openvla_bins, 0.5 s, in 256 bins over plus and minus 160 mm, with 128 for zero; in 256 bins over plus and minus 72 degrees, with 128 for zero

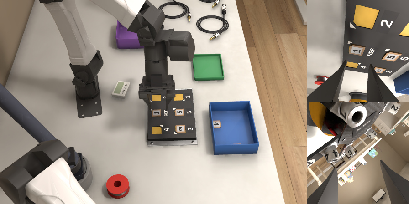R 128 314 735, 78 -9 62, -26 -95 18, 75. L 13 13 1130, 4 94 33, 100 -3 -3, 40. Camera 877, -4 -69 -73

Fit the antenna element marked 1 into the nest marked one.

128 128 128 128 128 128 255 125 133 134 129 128 128 135
